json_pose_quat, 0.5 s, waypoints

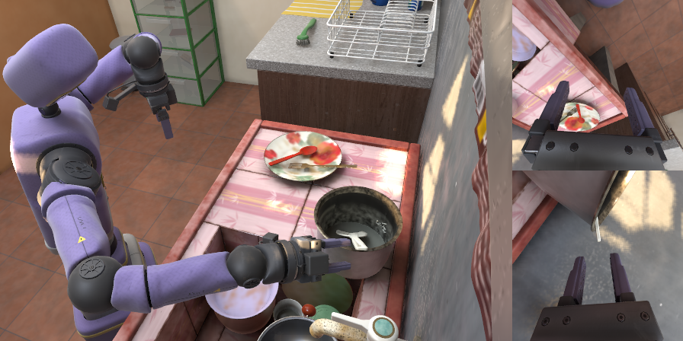R 467 -479 155, 95 -11 -30, 31 56 77, 30. L 276 -25 219, 0 0 -100, 0 100 0, 68. Camera 207 -798 721, 26 70 -67, 91 -41 -8
{"right": {"position": [0.467, -0.479, 0.155], "rotation": [0.543, 0.404, 0.697, 0.237], "gripper": 0.030}, "left": {"position": [0.276, -0.025, 0.219], "rotation": [0.001, 0.001, -1.000, -0.001], "gripper": 0.068}}

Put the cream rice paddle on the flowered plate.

{"right": {"position": [0.513, -0.481, 0.143], "rotation": [0.539, 0.402, 0.701, 0.237], "gripper": 0.026}}
